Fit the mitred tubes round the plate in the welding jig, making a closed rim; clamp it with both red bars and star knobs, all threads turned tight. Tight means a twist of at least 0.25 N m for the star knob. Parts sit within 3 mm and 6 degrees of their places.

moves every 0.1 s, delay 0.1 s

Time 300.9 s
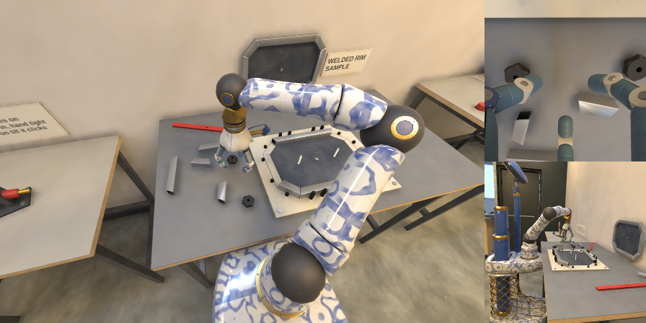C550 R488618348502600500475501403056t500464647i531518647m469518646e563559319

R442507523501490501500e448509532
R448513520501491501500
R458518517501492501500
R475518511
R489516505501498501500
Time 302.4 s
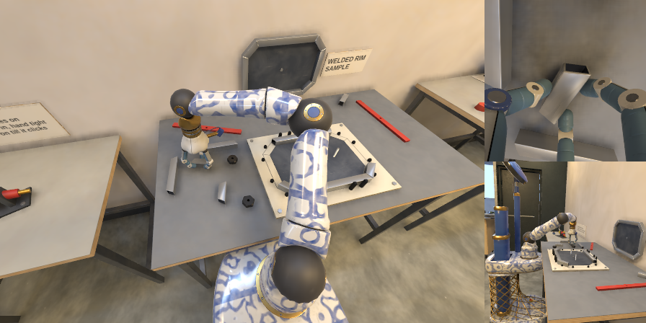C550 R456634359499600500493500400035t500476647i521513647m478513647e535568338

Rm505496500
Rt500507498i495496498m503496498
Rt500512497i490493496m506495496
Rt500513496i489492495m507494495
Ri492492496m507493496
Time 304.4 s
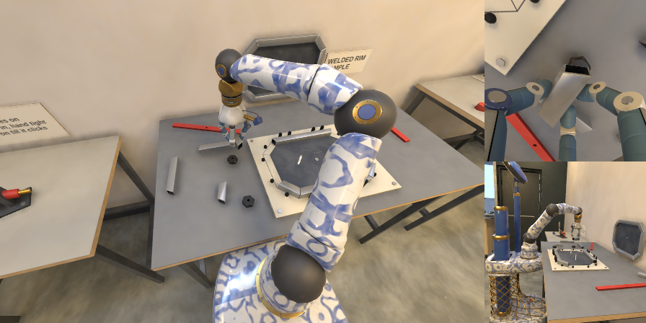C550 R490614370501600499409500459025t500476647i515512645m486512645e551553320

R538501512500535499500
R538502512500534498500
R538504512500534498500
R537506512501534499500
R533510511501530499500
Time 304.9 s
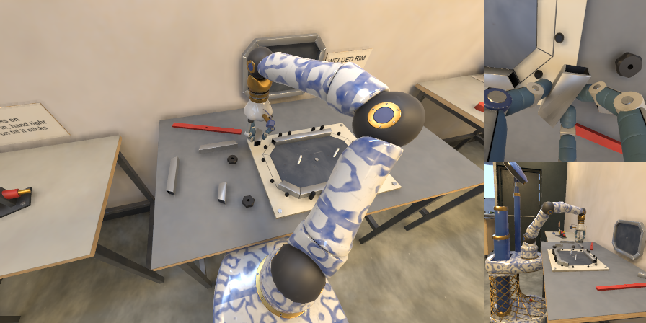C550 R510616377502600498402502522025t500476647i514512645m486512645e556550312

R527514509501525499500
R517515506500516499500
R507513502500507499500
R502508500
hold
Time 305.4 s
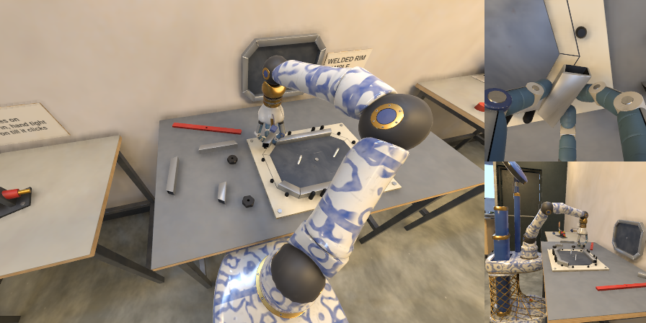C550 R519622380502600498414503551025t500476647i514512645m486512645e558550311

hold
hold
R499500500
R499502501499500500500
R499504501498499501500
R499505501
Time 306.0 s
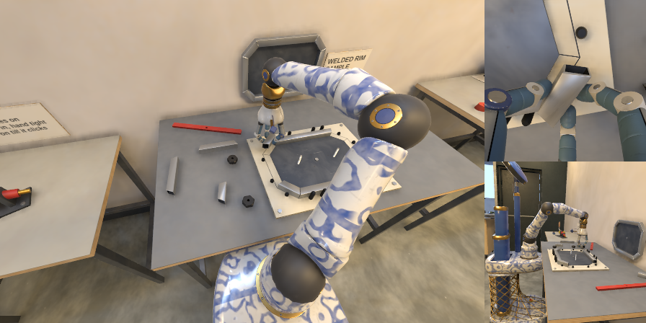C550 R519624380502600497414503551025t500476647i514512645m486512645e558550312

R499504500
R500504500
R501505500
R501505500
R501505500
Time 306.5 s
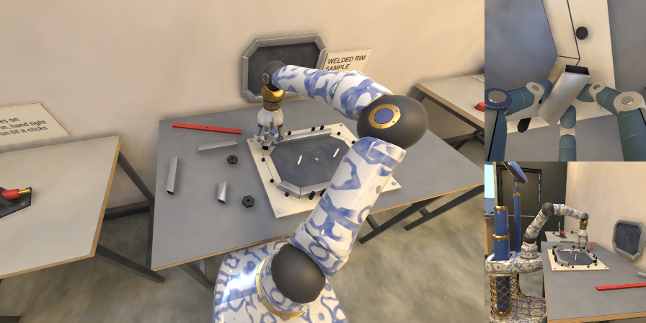C550 R519626380501600496414503550025t500476647i514512645m486512645e559552313

R502504500
R503504499
R503504499
R502504500
R501505500
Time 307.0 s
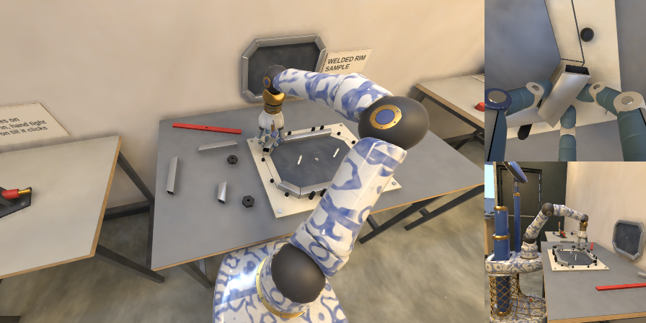C550 R520629380501600496414503550025t500476647i514512645m486512645e560552313

R501505500
R501505499
R500504500
R500504500
R500503500
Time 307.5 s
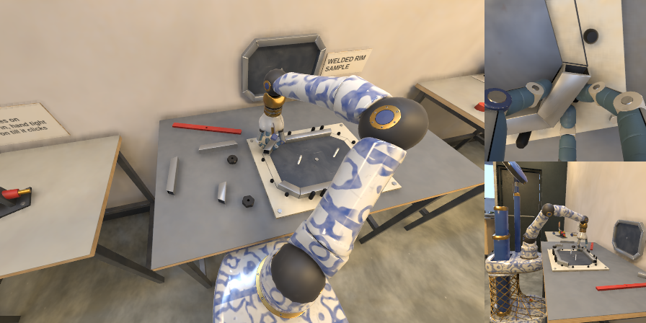C550 R521632380502600496414503550025t500476647i514512645m486512645e561553314

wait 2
Rt500508497i496495498m503495498
Rt500503499i499498499m501498499
Rt500499500i501500500m499500500
R500498500t500499500i502501500m499501500
R500493500t500498500i502501500m498501500
R498486500500501500500t500498500i503501500m497501500
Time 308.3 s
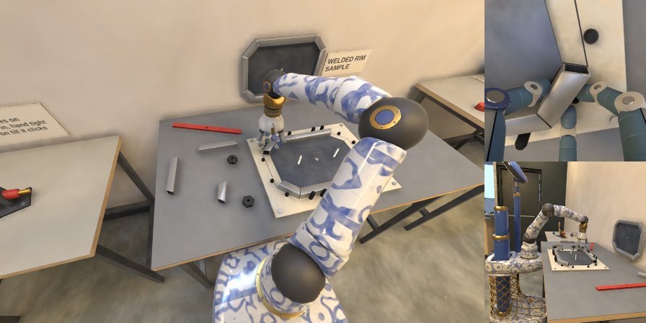C550 R521632380501600496414503550028t500474648i515513645m486513645e561553314

R491475501500504500500t500495499i506502500m493503500
R481468502500508500500t500491499i512504501m487505501
R464473503501516500500i513505501m487504501
R449484504501523500500i510503501
R442493505501526500500m495501501
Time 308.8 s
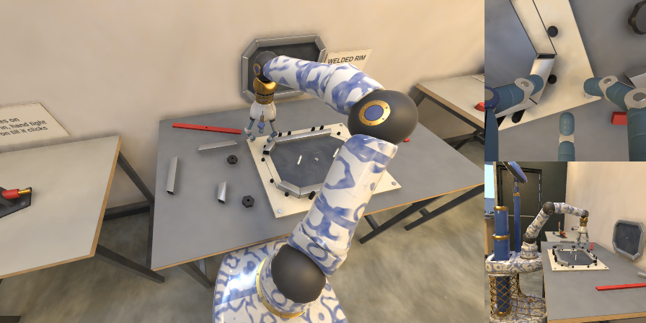C550 R512620381501600496421503561048t500465647i525516646m475517646e554550314

R440497505502527500500
R440501505502528501500m498500500
R441505505502527501500
R448513504501524501500
R458518503501519501500e478514517
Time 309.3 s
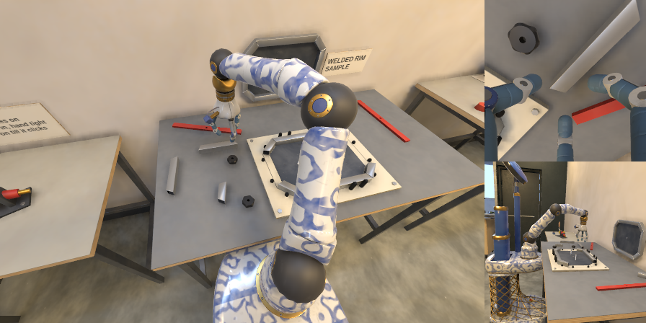C550 R482619383500600498459502591056t500464647i530518646m469518647e535552324

R475519502501511501500e489512513
R490516501501505501500
R498509500
hold
hold
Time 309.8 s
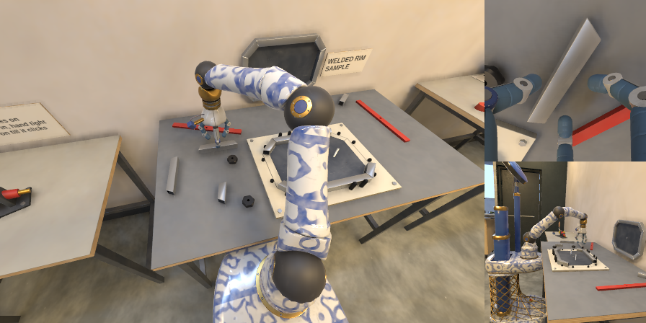C550 R469627384499600499478501597056t500464647i530518646m469518646e529556329

hold
R501507499t500506500i495497500m505497500
R501515498t500511500i491494500m510495500
R501519499t500512500i490494500m510494500e505508506
R500517500t500512500i490494500m510494500e507511509
R500510500t500502499i498499499m502499499e505508507
